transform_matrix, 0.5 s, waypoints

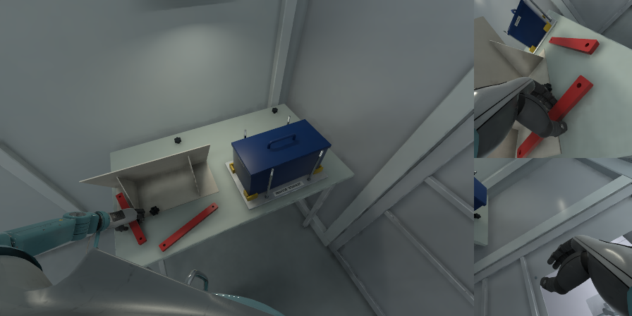R 433 -444 1104, 43 -31 -84, 89 -1 46, 30, tips 15 24 124, 21 69 125, 4 69 125. L 276 505 739, 11 18 -98, -84 54 1, 40, tips 15 -19 124, 21 -74 126, 4 -74 125. Base. Head 18 50. Camera 101 24 1512, 61 20 -77, 31 -95 0
right matrix: 0.157 0.887 0.434 0.433 0.949 -0.014 -0.314 -0.444 -0.273 0.461 -0.844 1.104; gripper: 0.030; thumb: 0.015 0.024 0.124; index: 0.021 0.069 0.125; middle: 0.004 0.069 0.125
left matrix: -0.531 -0.841 0.106 0.276 -0.822 0.541 0.175 0.505 -0.205 0.006 -0.979 0.739; gripper: 0.040; thumb: 0.015 -0.019 0.124; index: 0.021 -0.074 0.126; middle: 0.004 -0.074 0.125
base: 0.000 0.000 0.000
head: 0.313 0.872

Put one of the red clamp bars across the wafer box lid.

right matrix: 0.157 0.887 0.434 0.433 0.949 -0.014 -0.314 -0.444 -0.273 0.461 -0.844 1.103; middle: 0.005 0.068 0.125
left gripper: 0.022; thumb: 0.015 -0.028 0.124; index: 0.021 -0.062 0.126; middle: 0.004 -0.065 0.125
